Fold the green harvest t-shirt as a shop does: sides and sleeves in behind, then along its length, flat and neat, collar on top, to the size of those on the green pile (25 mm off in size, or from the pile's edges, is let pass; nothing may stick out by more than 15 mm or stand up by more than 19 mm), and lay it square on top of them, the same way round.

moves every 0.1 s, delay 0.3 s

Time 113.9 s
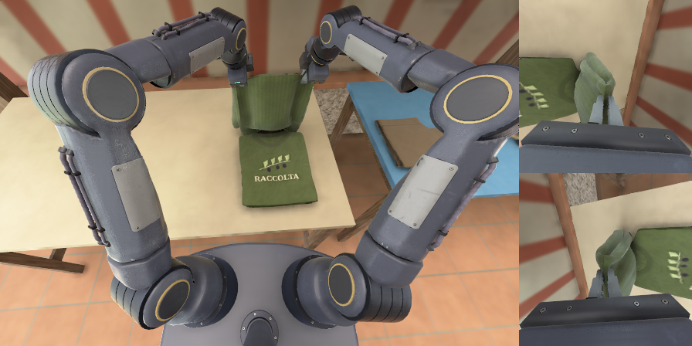C559 R539609404486587548506549413007e579548303 L490609400507587549495451587007e450541302

R502511484 L500511484499500501500
R501511484499500500500 L500511484
R500510485 L500510485
R500509485 L500509485
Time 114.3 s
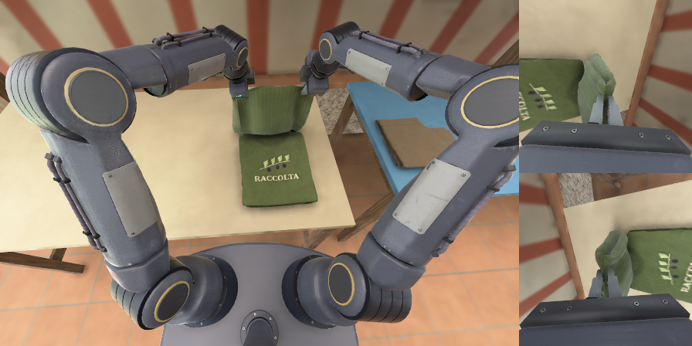C559 R540614397487587547506548412007e581546299 L490614393507587549494452587007e450539298

R500508486 L501508486
R501508487500500499500 L501508487499500500500
R501508488 L500508488
R500507489 L500507489
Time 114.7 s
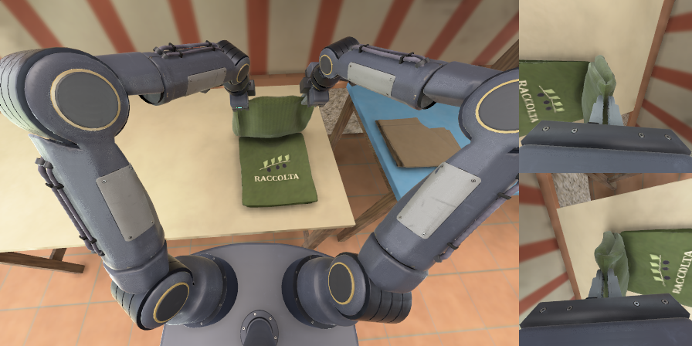C559 R540619390487588546506547412007e582544296 L490619387506587548494452588007e450538295

R500505490500501500500 L500506489500500501500
R500504491 L500504491
R500502495 L500502494
R500501498
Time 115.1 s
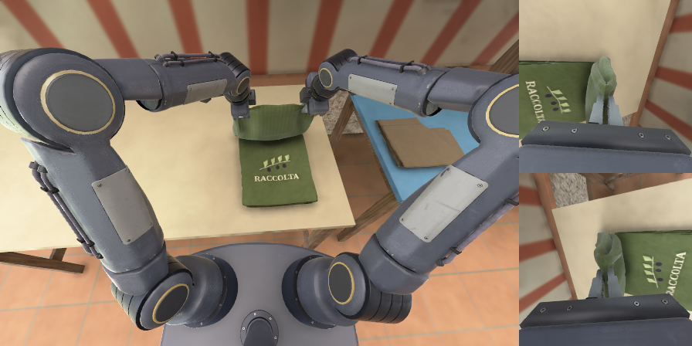C559 R540622386488588546507547412007e582543294 L490622383506588547494453588007e450537294

L499500499
hold
R500499499500500500500
hold
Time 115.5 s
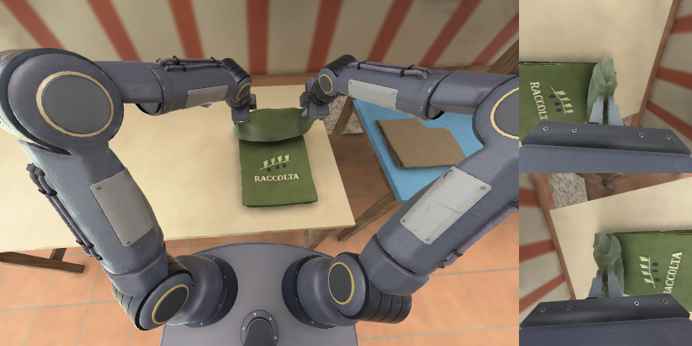C559 R541624384488588546506547412007e582543293 L491623381505588547494453588007e450537293

L500499499
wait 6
R499500496500499502500 L500500496500501498500
R499501493500498503500 L501502493501501496500
R500501491500498504500 L502502492501502495500
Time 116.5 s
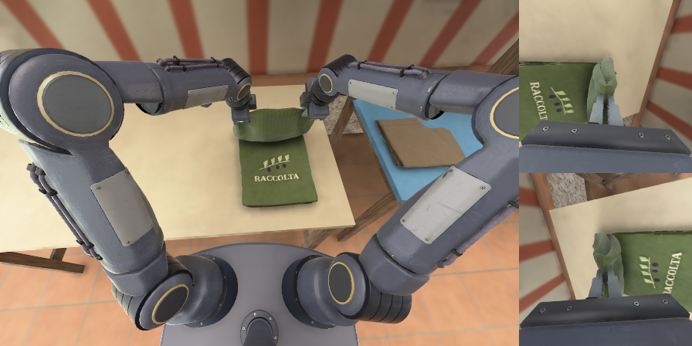C559 R541624384488588546506547412007e582543293 L491623381505588547494453588007e450537293

R500501491500498505500 L502502491501503495500
R500503490500497505500 L501503490500503495500
R499504489500497505500 L501504489500502496500
R500504488500498504500 L502504488501502496500
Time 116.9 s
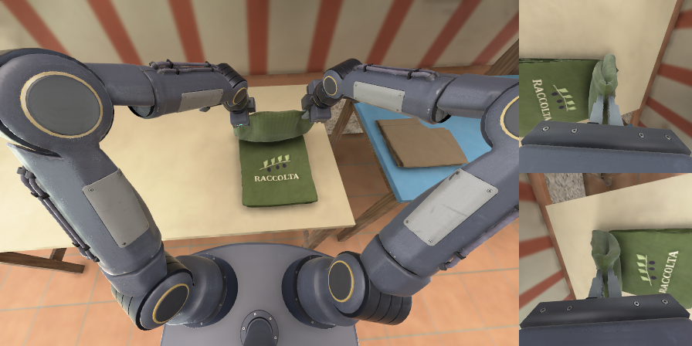C559 R541625381482587545506547412007e585543291 L491625378513587548493453588007e447536292

R500504487500499504500 L502504487501502497500
R500505487 L501505487500502498500
R500506487500499502500 L500506487
R501506487 L500506487500500499500
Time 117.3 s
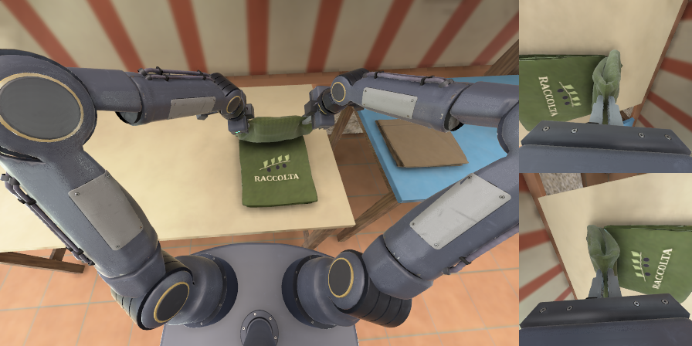C559 R541627377475586544507547412007e588543287 L492627373519586548493453588007e444535290

R501506487 L501506487500500499500
R501506487500500501500 L501507487500501499500
R501507487 L501507487500501499500
R500507488 L501506488
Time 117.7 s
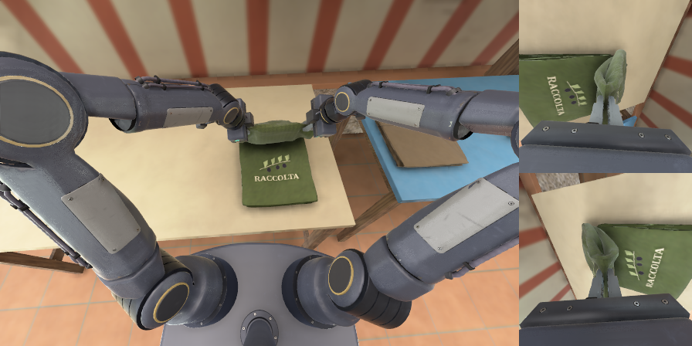C559 R541630371473586544507547412007e589542285 L493630368521586547493453588007e443534288

R500506488 L500506488
R501506488500499501500 L500507488
R501507489 L500507489
R500506490 L501506490
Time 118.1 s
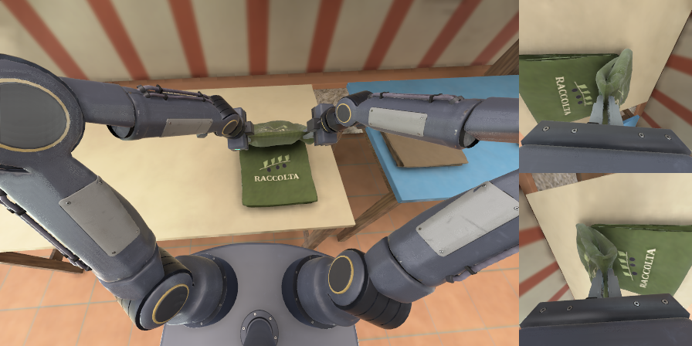C559 R541633367472586543507547412007e589541283 L493633364522586547493453588007e444534286

R500505491 L500506490
R500504492 L500504492500501499500
R500504493 L500504493
R500502496
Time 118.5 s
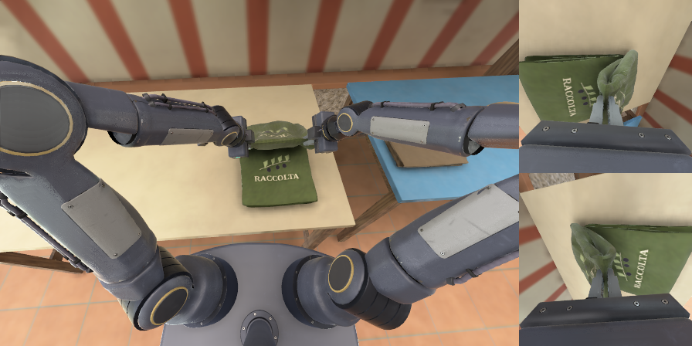C559 R542636363471585543507547412007e590541281 L493636359522586547493453588007e445533285

R500500498
hold
hold
hold
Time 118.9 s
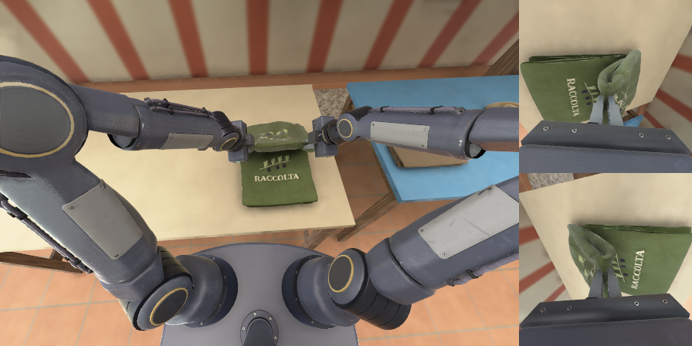C559 R542637361471586543507547412007e590541281 L493637357523585547494454588007e446533285

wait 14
R499501495501501499500 L499502495501499501500
R499504492501502499500 L499504491501499503500
R500505489500502498500 L500505488500499503500
R501506488500502497500 L500506488499498503500
R501506488500502497500 L499507487499498503500
